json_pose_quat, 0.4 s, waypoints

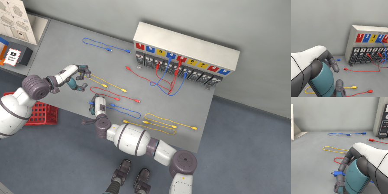R 464 431 33, -7 59 -80, 99 12 0, 2, tips 24 40 133, 27 70 136, 8 55 83. L 552 434 266, 7 -60 -80, -98 -20 7, 13, tips 24 -34 134, 26 -82 135, 9 -54 93. Base. Camera 463 57 1286, 14 7 -99, 43 -90 -1
{"right": {"position": [0.464, 0.431, 0.033], "rotation": [0.236, -0.629, -0.711, -0.208], "gripper": 0.002, "thumb": [0.024, 0.040, 0.133], "index": [0.027, 0.070, 0.136], "middle": [0.008, 0.055, 0.083]}, "left": {"position": [0.552, 0.434, 0.266], "rotation": [0.224, 0.740, -0.593, 0.223], "gripper": 0.013, "thumb": [0.024, -0.034, 0.134], "index": [0.026, -0.082, 0.135], "middle": [0.009, -0.054, 0.093]}, "base": [0.000, 0.000, 0.000]}

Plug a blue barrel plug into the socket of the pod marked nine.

{"right": {"position": [0.469, 0.401, 0.053], "rotation": [0.235, -0.644, -0.699, -0.205], "gripper": 0.000, "thumb": [0.025, 0.049, 0.130], "index": [0.028, 0.063, 0.132], "middle": [0.008, 0.055, 0.082]}, "left": {"rotation": [0.224, 0.741, -0.592, 0.224], "thumb": [0.024, -0.034, 0.133], "index": [0.026, -0.081, 0.135], "middle": [0.009, -0.054, 0.092]}}
